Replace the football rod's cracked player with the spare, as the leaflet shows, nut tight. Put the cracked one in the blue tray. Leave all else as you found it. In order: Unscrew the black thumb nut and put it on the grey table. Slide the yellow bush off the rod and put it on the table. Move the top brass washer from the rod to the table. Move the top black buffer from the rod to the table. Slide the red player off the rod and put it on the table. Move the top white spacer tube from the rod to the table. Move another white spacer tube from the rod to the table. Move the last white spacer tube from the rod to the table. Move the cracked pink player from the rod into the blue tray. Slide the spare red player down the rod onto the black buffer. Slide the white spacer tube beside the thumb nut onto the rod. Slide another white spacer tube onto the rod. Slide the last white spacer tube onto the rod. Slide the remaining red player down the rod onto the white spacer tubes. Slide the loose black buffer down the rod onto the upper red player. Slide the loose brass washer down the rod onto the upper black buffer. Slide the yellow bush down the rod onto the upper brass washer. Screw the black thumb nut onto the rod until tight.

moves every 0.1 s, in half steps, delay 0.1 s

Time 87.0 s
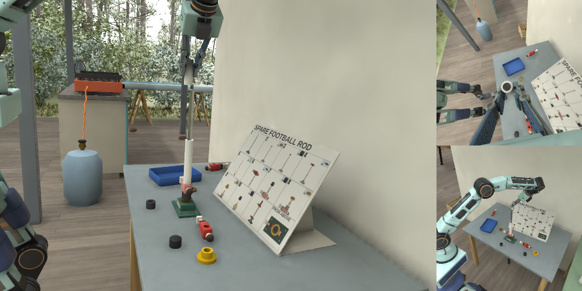C513 R480503487480580557594500534023e410436468

R463580439
R466590448
R469596458
R472598468e515522491
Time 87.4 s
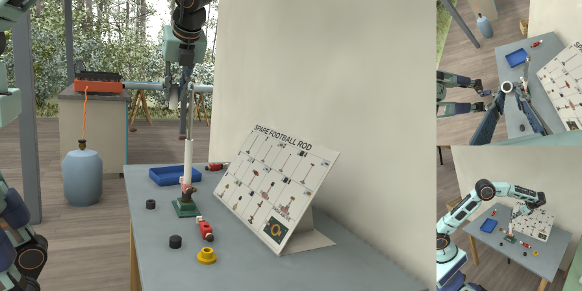C513 R472521474480579558594499533023e409436463

R476602476
R479606484
R481608489
R486606497
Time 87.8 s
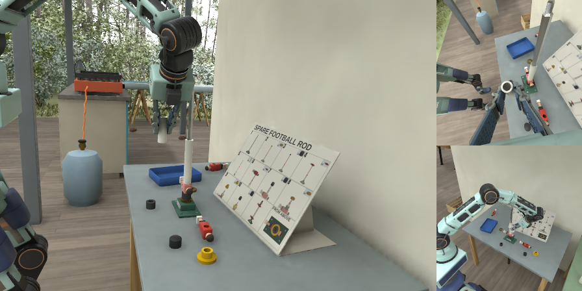C513 R467544468479579558594500534023e413442459

R488606505
R491608511e528554500
R493608513e528560502
R495608514e526564500
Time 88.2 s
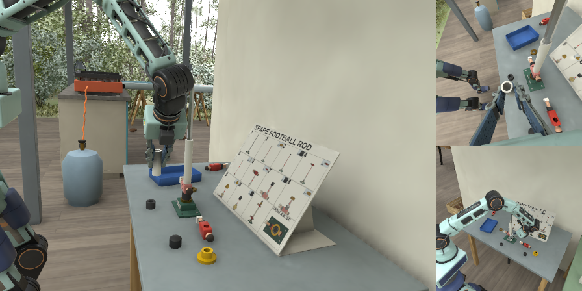C513 R464567469479579558594500534023e419454457

R497608514
R499600512
R499588508
R500564504
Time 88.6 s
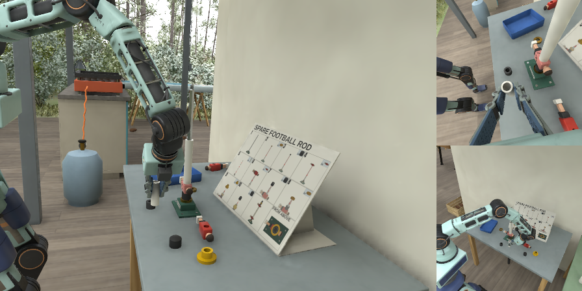C513 R463591472479579557594500534023e424470456

R500542502
R500522500
R500510498
R502506498
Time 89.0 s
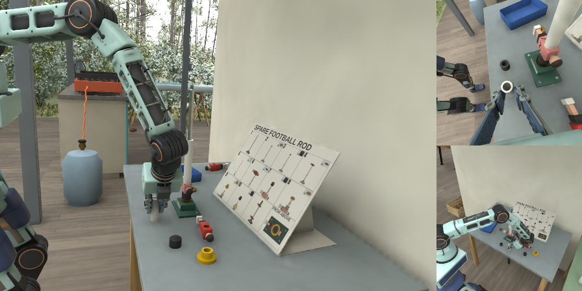C513 R463601473480579557594500534023e426478455

R500506498498500500500
hold
hold
R500506498498500500533
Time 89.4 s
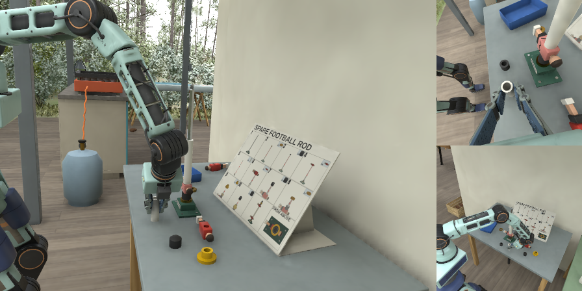C513 R463601473480579557594500534023e426478455

hold
hold
R500498500500500500500
R500498500
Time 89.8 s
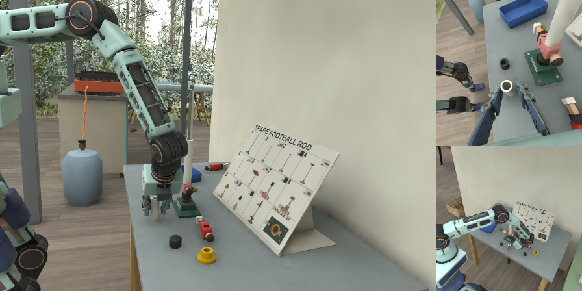C513 R463602473480580557594500534043e426478455

hold
R502494496
R503484490
R507474481
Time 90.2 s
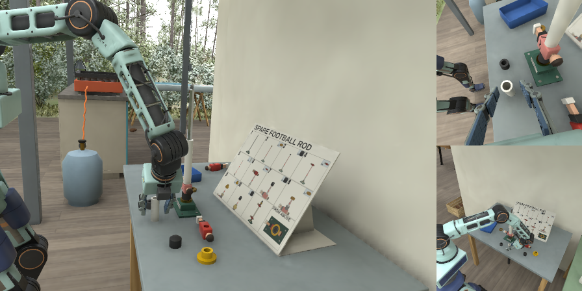C513 R463601472480580557594500534056e426478455

R510466477
R515454485
R524440498e497470512
R531428512e497466520
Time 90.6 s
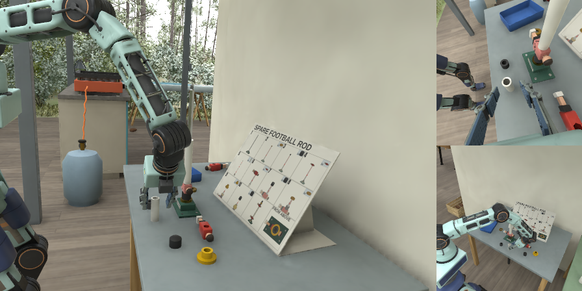C513 R465594468480580557594500533056e425474454

R538422523e496464520
R542416527e496466520
R544416529e498472522
R545420533
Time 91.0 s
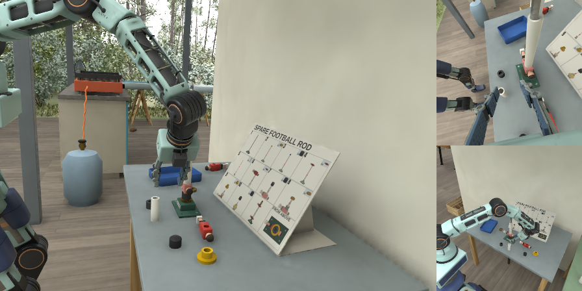C513 R473576472480580557594500533056e424465459

R543424543
R537426545
R531430546
R525444536
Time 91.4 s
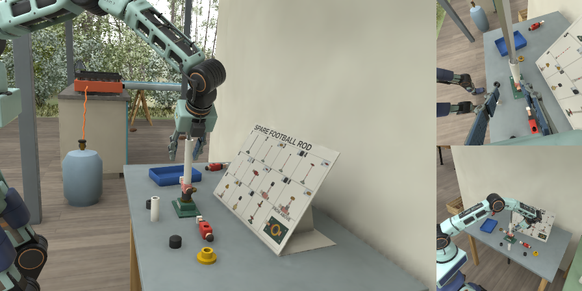C513 R483559481480580556594500534056e423460464

R516462527
R509480513
hold
hold
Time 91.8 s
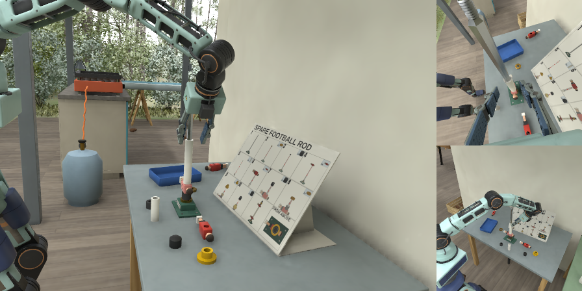C513 R486550487480580556594500534056e423458467

hold
R499510508
R495520516
R492534525
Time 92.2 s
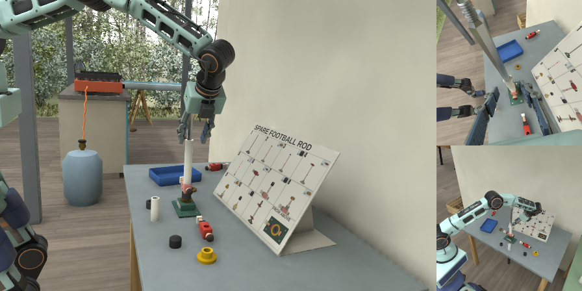C513 R486551488480580557594500534056e423458467

R490542531
R492538527
R493526519500500500460
R495514508500500500460
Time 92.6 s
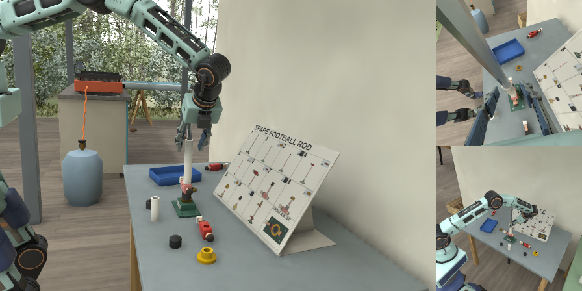C513 R484558494479580557594500534056e423460469

R498506504500500500460
R500502502500500498465
hold
hold
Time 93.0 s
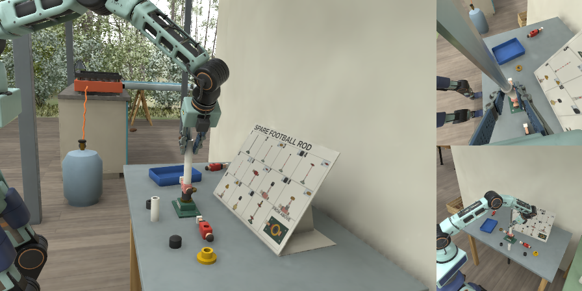C513 R484561495480580557594500534023e424460470

hold
hold
R500486500e499494508
R500466500
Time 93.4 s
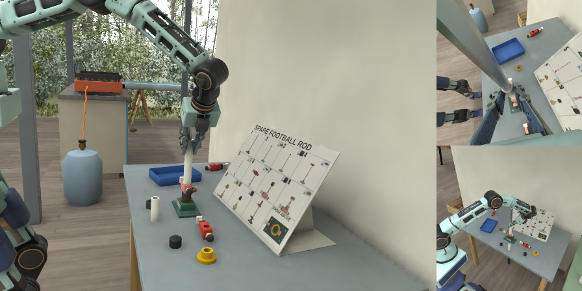C513 R484560495480580557594500534023e424460470

R500438500
R500414500
R500400500
R500392500500500502500
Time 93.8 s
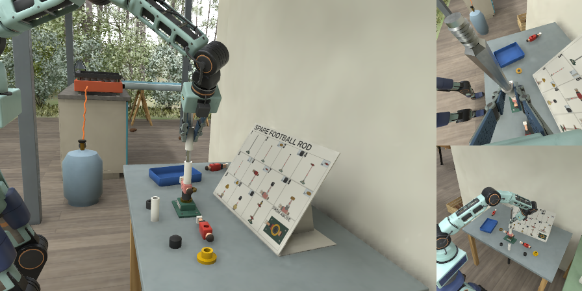C513 R484548495481580557594499533023e420452471

R500394500
R500394500
R498398500e482472503
R498408500e484478505
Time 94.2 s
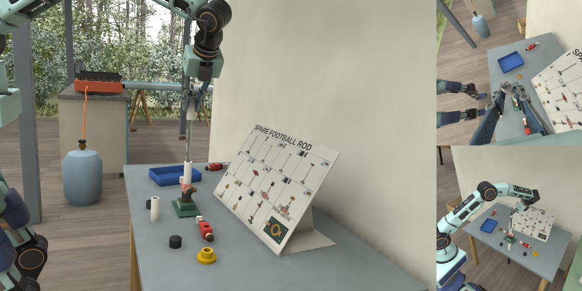C513 R484524495480580556594500533023e415442471

R500432500e490486501
R500460498
R500482498
R500494500
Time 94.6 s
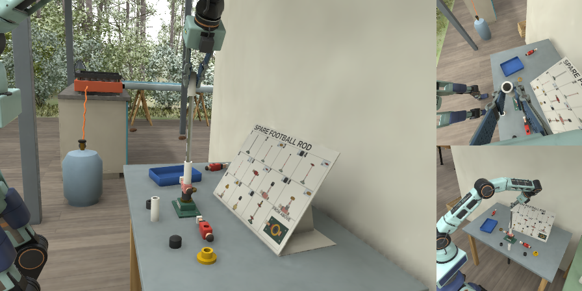C513 R483509495480580556594500533023e412438472

hold
hold
R500488500
R500472500
